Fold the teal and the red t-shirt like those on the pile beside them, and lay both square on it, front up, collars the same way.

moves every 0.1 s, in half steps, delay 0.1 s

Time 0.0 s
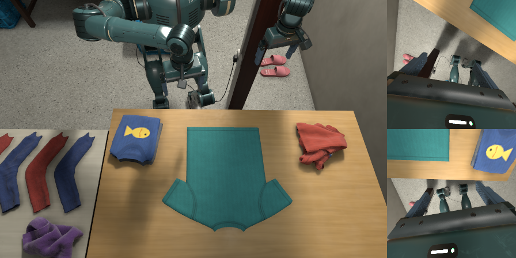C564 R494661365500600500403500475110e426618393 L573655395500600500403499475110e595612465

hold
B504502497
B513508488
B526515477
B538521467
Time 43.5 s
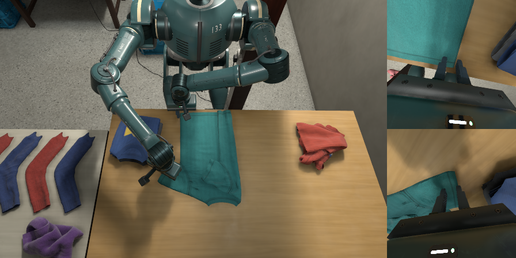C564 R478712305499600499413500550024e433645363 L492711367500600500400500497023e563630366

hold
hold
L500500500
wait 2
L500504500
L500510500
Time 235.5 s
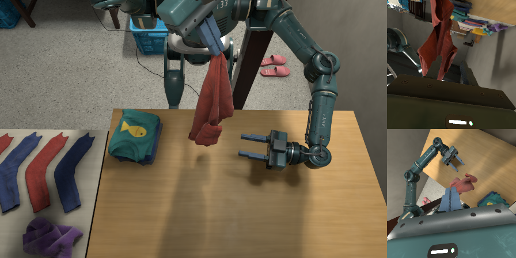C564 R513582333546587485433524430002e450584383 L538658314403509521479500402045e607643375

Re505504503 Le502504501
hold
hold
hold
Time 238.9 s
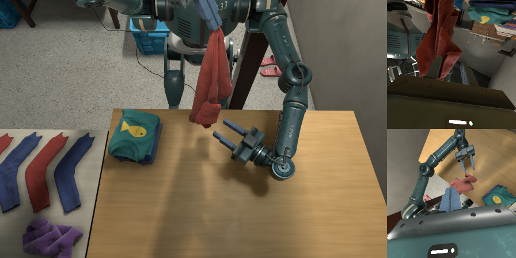C564 R513583350546588485433523429002e439584385 L523658329422505563437500422045e585646367

hold
hold
hold
hold
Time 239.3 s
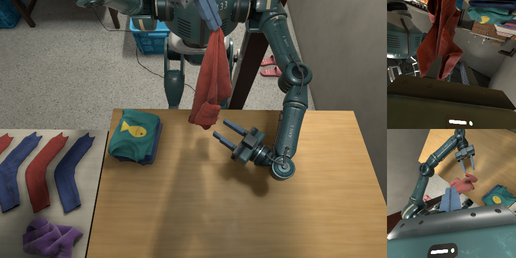C564 R513583350546588485433523429002e439584385 L523658329422505563437500422045e585646367

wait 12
L496500507
L494500513
L493500514
L491500513
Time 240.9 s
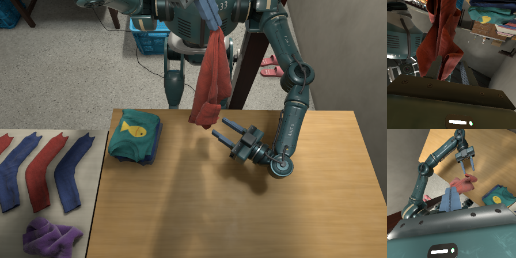C564 R513583350546588485433523429002e439584385 L522658331422505563437500422045e588646367

L488500514
L485500514
L485500514
L485502512
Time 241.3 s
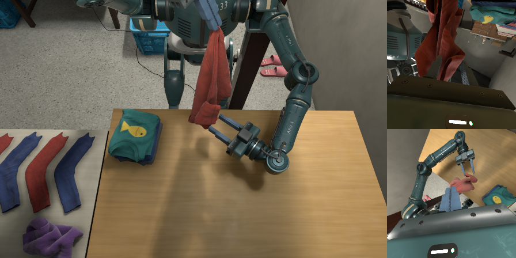C564 R513583350546588485433523429002e439584385 L519658334422505563437500422045e590646368

L487502508
L488502507
Le499492497
hold
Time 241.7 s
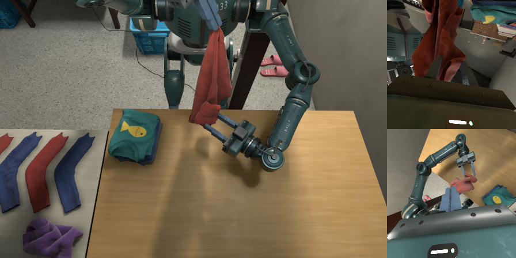C564 R513583350546588485433523430002e439585385 L516659336422505563437500422045e591646368

hold
hold
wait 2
L501500503500502500494
L502500504
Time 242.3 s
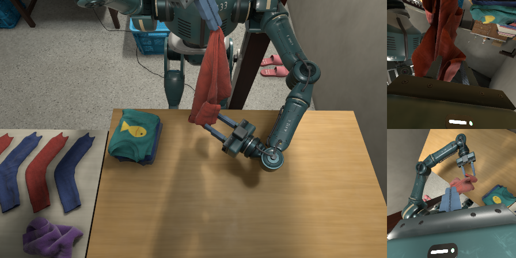C564 R513583350546588485433523429002e439585385 L516658336422505563437500422045e591645368

L502500504500500500494
L504500505
L504500505500500500494
L502500504
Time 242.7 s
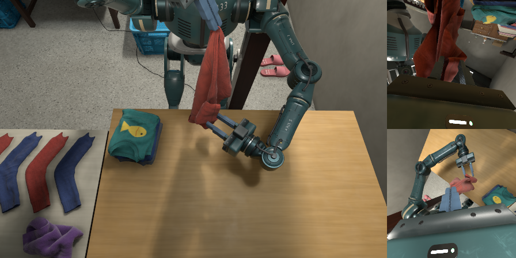C564 R513583350546588485433523429002e439585385 L517658337423505563437500422030e592645369

L503500502500500500494
L505500503
L503500502500500500494
hold
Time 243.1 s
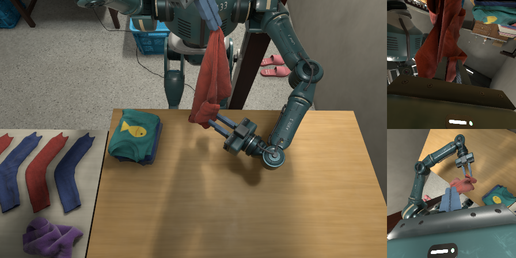C564 R513583350546588485433523429002e439585385 L518658337423505563437500422018e594645369

L500500500500500500494
hold
L500500500500500500497
hold
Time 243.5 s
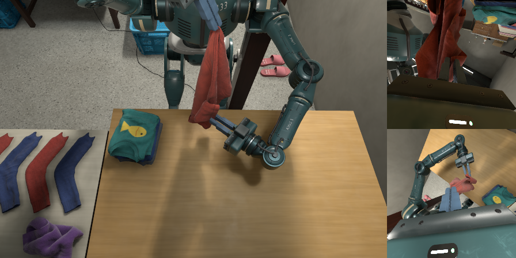C564 R513583350546588485433523429002e439585385 L518658337423505563437500422007e594645369

L500500500500500500497
hold
hold
hold
hold
L500500500500500500504
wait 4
R501500503498500499500 L507500504496498492500
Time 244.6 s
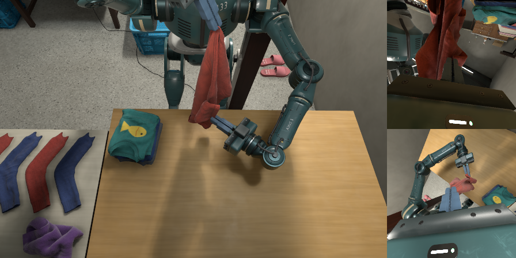C564 R513583350546588485433523429002e439585385 L518659337423505563437500423003e594645369

R502500504498502499500 L514498507492498487500
R503498507 L520496506488498485500
R503500507500502500500 L520498506488500485500
R503500507498502499500 L523498506488500485500
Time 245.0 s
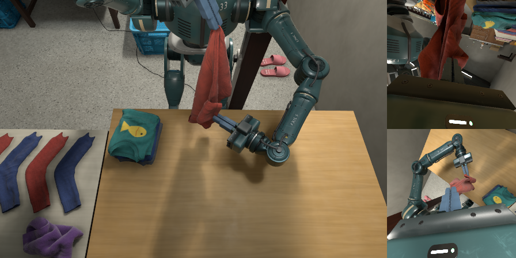C564 R513583351546587484432523430002e438585386 L520658339423514562438500422003e598642370

R503500507497502501500 L523496506488498482500
R503500507 L524494504488498482500
R504500508500502500500 L524494504487498484500
R504500508498504499500 L527496504486498481500
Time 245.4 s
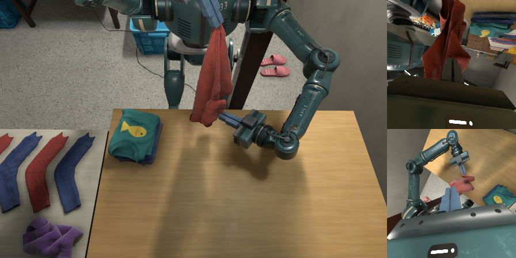C564 R514583352546587483431522431002e438584386 L525657340425529559439501421003e603636373

R504500508 L527494504485498480500
R506500509497502501500 L528492502485498480500
R506502509 L529492500485498480500
R506502509500502500500 L531490501484498477500
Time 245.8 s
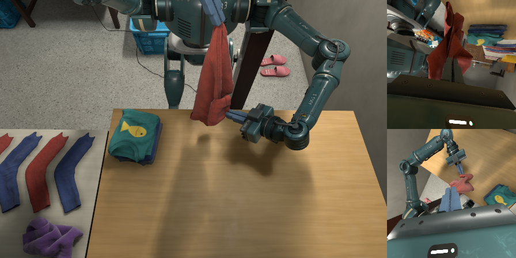C564 R515583354546587481430522432002e437584387 L531656340429546554440501420003e608629376

R506502509498504499500 L532490500484498477500
R508502510497504501500 L531490497484498477500e512458518
R509502508 L533488498484498477500e510460517
R509500508498502499500 L534486496482498476500
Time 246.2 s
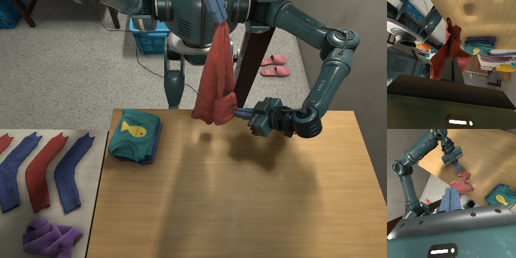C564 R517583356545587478428521433002e437583388 L538654340437563546441501419003e611622379

R509500508498504499500 L534488496482498476500
R508500510497504501500 L535486495481500475500
R509502511497504501500 L538484494480504477500
R512504511497504501500 L537482491480506477500
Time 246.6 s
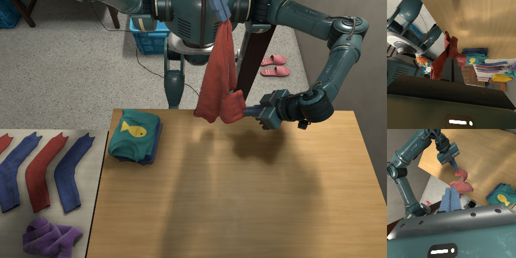C564 R519584358544586476427520435002e437582388 L545651339449579536442500418003e613615383

R512504511497504501500 L538482487479506474500
R514502512 L539480485479506474500
R514502512498504499500 L540478481479506474500
R517502511498504499500 L541476479479506474500
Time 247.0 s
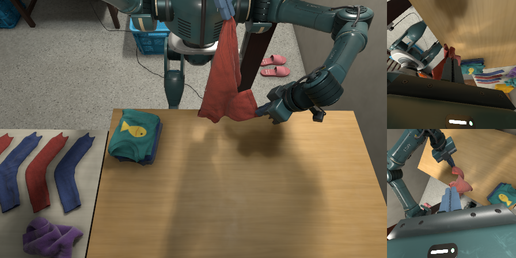C564 R521584360543586473425518437002e438581389 L553647337466591524439498421003e613609385

R517504511497504501500 L540474476479506474500e490466510
R518504512497504501500 L538474475479508474500
R519502511497504501500 L538472473477508473500
R519504508497504501500 L538470473477506473500
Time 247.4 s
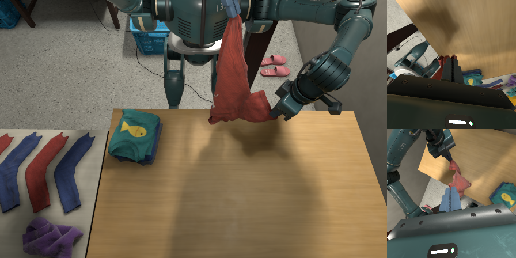C564 R525585363543585470423517439002e440580390 L562642332486598510435498424003e611602387

R519504508497504501500e512490511 L536468471479506474500
R520504509497504501500e512490511 L533466472479506474500
R520502509498504499500e514492507 L533464472478506475500
R522504507498506499500 L532460471477508477500
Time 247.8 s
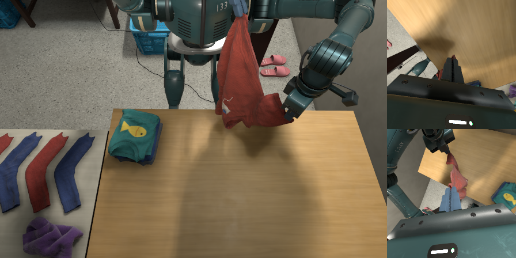C564 R530586365541585467421516441002e444577392 L571634325508599492431500428003e608596390

R523506506497506501500 L527458470479512481500
R524506507497504501500 L524454468480512484500
R524504507497504501500 L525450466480512484500
R525506505497506501500 L524446465478512483500
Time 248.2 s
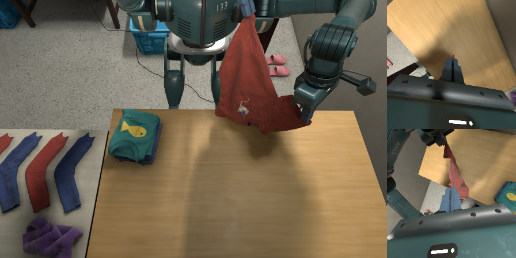C564 R534587366540584465419515444002e446576393 L576626319519596477426499433003e607593391

R525506505496506499500 L522444464478512485500
R528508505 L522444464478512485500
R528508505497504501500 L521446466480512484500e489480509
R529508503497506501500 L517448468481510485500
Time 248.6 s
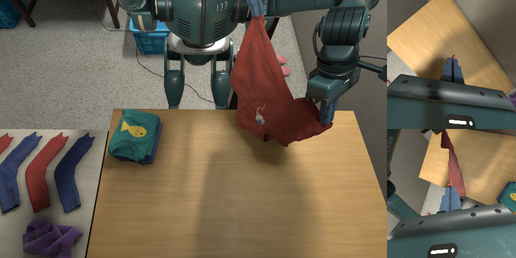C564 R540588367539583461417514446002e451575394 L581614312527588461420498440003e606590392

R528508505 L515450471481510485500
R528510502497504501500 L515454474481512485500
R529512500497504501500 L514460476483512486500
R529514500498504499500 L512464479485510490500
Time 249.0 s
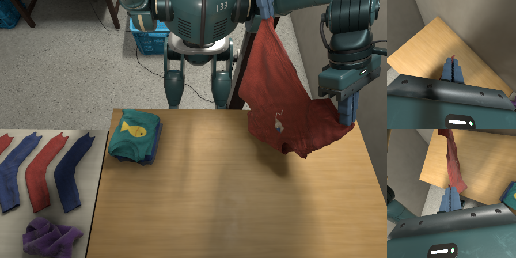C564 R546590368537583458415512449002e457574395 L584603305532578447415499447003e604587394

R527516499498504499500 L507468483487510494500
R528518497 L506470485491510496500
R530522499497502501500 L506474487492512497500
R528526497 L506476487492512497500
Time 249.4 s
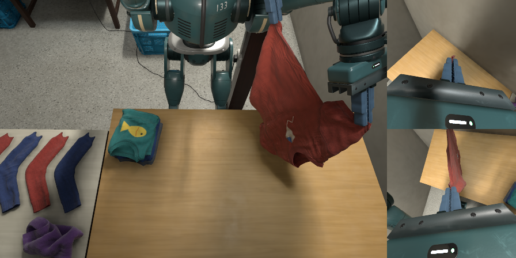C564 R552594368536582456414512451002e462575395 L586596301532571437411500454003e604586395

R528528497498504499500 L506476487492510497500
R527528496 L505478489492508497500
R527528496499502502500 L504482491492508497500
R528528495499502502500e524502504 L503484492492510497500
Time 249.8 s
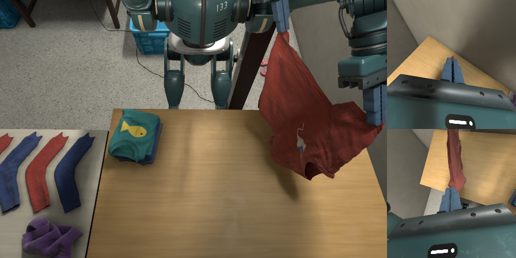C564 R558600367536582454413512453002e467576395 L587591299528567431408499461003e605586396

R527528496498502499500 L500484493492510497500
R524526497498502499500 L502484494495508497500
R522524496 L501486496495506497500
R514514497 L501492496497504498500
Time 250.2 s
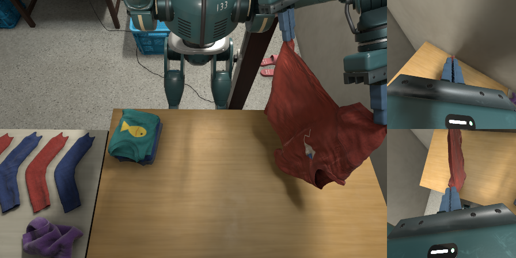C564 R564606366535581453412511454002e472577395 L588588297525563426406499467003e607587396

R506506499 L501498498
hold
hold
hold
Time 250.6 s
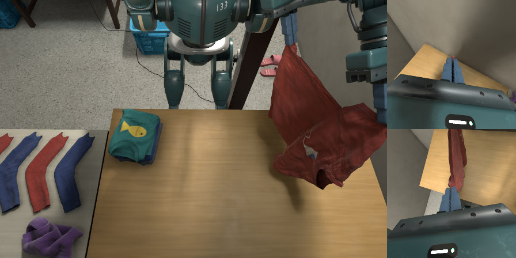C564 R566607365535581453412511454002e474578394 L588587297524561425405500469003e607587397

hold
hold
hold
hold
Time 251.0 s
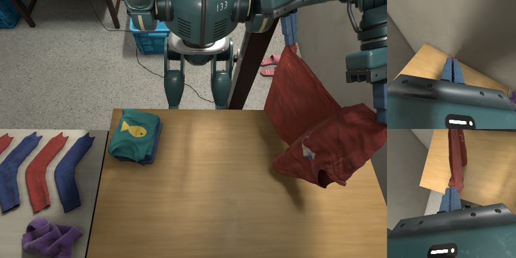C564 R566607365535581453412511454002e474578394 L588587297525561425405500469003e607587397

hold
hold
hold
hold
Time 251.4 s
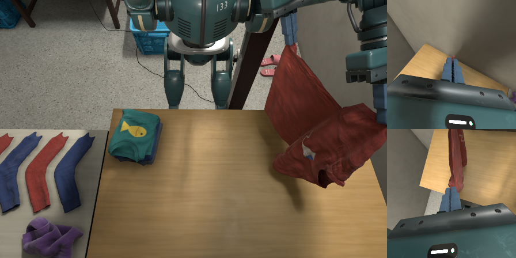C564 R566607365535581453412511454002e474578394 L588587297525561425405500469003e607587397

hold
hold
hold
hold
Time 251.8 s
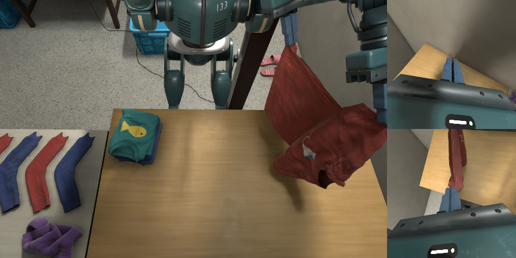C564 R566607365535581453412511454002e474578394 L588587297525561425405500469003e607587397

hold
hold
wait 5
R508502496501502498500 L511502498499502502500
R517502492503502495500 L524504497
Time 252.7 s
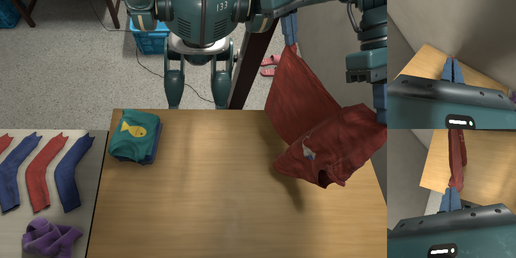C564 R566607365535581453412511454002e474578394 L588587297524561425405500469003e608587397

R523502491504502493500 L531506494501502503500
R523504491504502493500 L528508495501502503500
R523506491504502493500 L525510495501504503500
R523506491503500492500 L524510497
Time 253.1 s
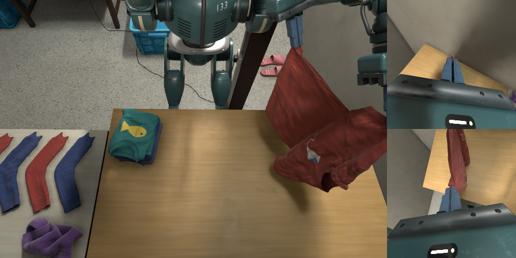C564 R570608363537581455412516456002e477580394 L593588296522562425405498470003e610589397

R523508491504500491500 L522512496501502503500
R521510490506502492500 L518514495501502503500
R521512490506502492500 L515516496501504503500
R519514493507502490500 L515518496499504504500
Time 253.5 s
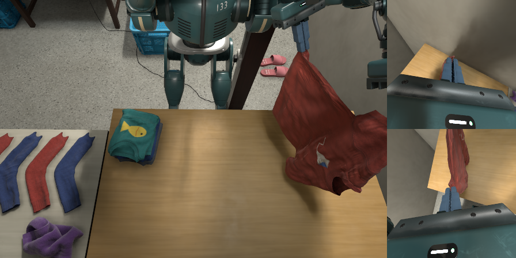C564 R575610361542580457413523457002e479582392 L598591295520563424404496472003e613591398

R515516496507502490500 L511520498499504504500
R512516496507502490500 L507522497501504503500
R509518497506502492500 L504524498501504503500
R506520499504502491500 L498528499503504502500
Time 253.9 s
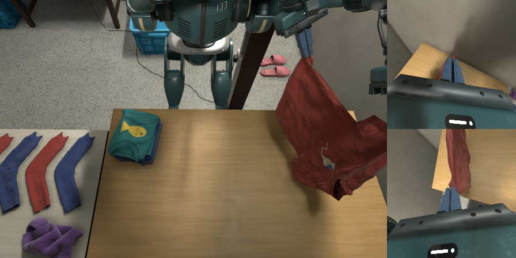C564 R579613360547579460414531459002e480585390 L600595294516563424403494475003e616594398

R502524501502502494500 L493532500506506499500
R497530501499504497500 L484536502506506494500
R497536501499504497500 L474542502507506493500
R496542502 L466548501508508491500
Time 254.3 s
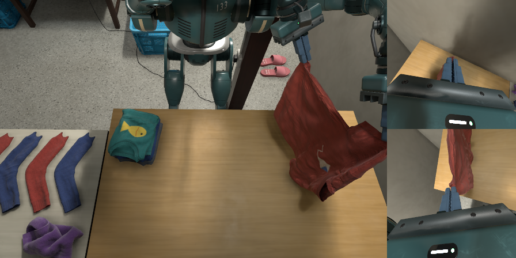C564 R579619360549577460415535461002e478586388 L599602294513565425402496479003e618596398

R493550503501504498500 L457554500510508492500e493500493
R493554503 L451556501509508494500
R493556503498504499500 L446558502507508493500
R491558503499504497500e496500499 L443562502508508491500
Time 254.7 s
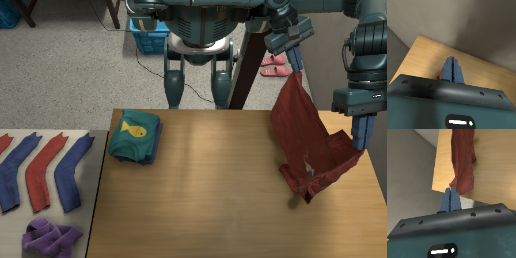C564 R578629360550577459414536464002e476587386 L590613294513569429401502484003e617597396

R489560502499504497500e496498499 L441564501510506492500
R488558504499506497500e497502498 L441562501509506494500
R483558503499506502500e499502497 L444560501507508493500
R476558503498506503500 L446558502507506493500
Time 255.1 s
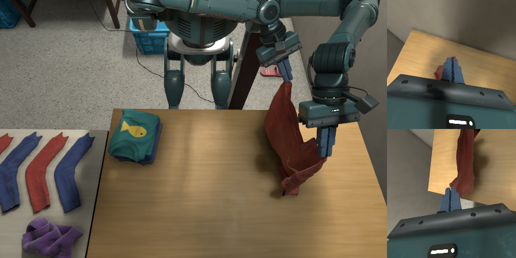C564 R576641361550575457414538466002e475587385 L578626295514573433401509489003e613598392

R463558504498506503500 L444556501506506494500
R452558504497508505500 L441556501504506493500
R441558501497508505500 L440558503504506493500
R434558501498508506500 L437558503504504493500
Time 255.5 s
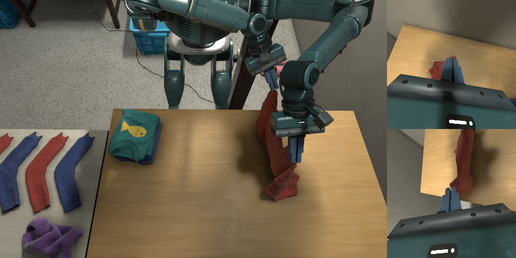C564 R567656361545575452411534470002e472586385 L564641295515575436401515495003e606600385

R430558503498508506500 L437558503504504493500
R433554503497506505500 L442554504503504495500
R457534502498504503500 L464534503504504498500
R484512502 L487512501
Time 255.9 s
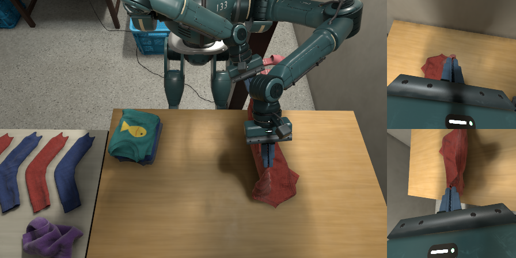C564 R555666362541576449409531473002e469586384 L553651296516576438402519498003e599602380

L500498500
hold
hold
hold
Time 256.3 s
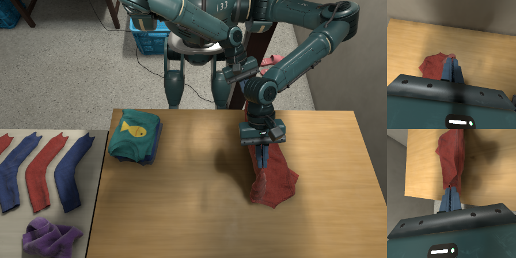C564 R553668362540576448408530474002e468586384 L551653296516577438402519499003e598602379

hold
hold
hold
hold
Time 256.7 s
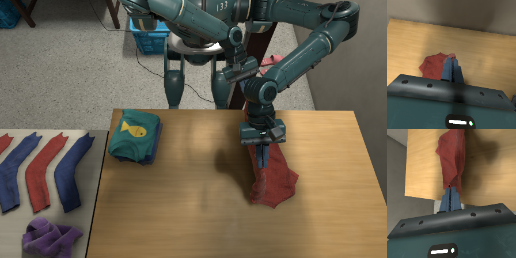C564 R553668362540576448408530474002e468586384 L551653296516577438402519499003e598602379

hold
hold
hold
hold
